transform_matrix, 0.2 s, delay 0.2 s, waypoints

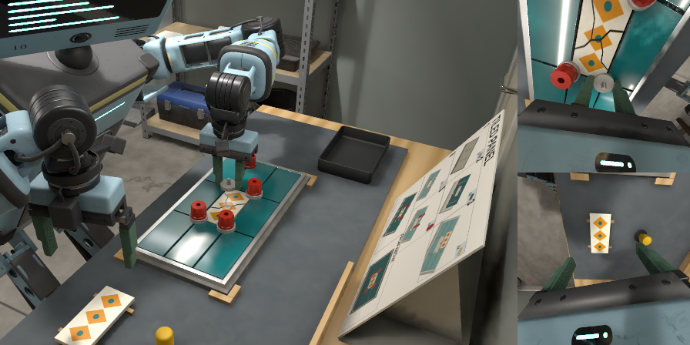R 441 -325 167, 1 0 -100, 96 27 1, 110. L 449 73 50, 0 0 -100, -99 -13 0, 35. Base. Camera 873 -708 666, -34 76 -55, 90 44 4
right matrix: -0.273 0.962 0.007 0.441 0.962 0.273 0.004 -0.325 0.002 0.008 -1.000 0.167; gripper: 0.110
left matrix: 0.125 -0.992 0.004 0.449 -0.992 -0.125 -0.001 0.073 0.001 -0.004 -1.000 0.050; gripper: 0.035
base: 0.000 0.000 0.000

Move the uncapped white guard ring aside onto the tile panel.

right matrix: -0.276 0.961 0.007 0.441 0.961 0.276 0.007 -0.325 0.005 0.008 -1.000 0.166
left matrix: 0.125 -0.992 0.004 0.447 -0.992 -0.125 -0.001 0.076 0.001 -0.004 -1.000 0.077; gripper: 0.025
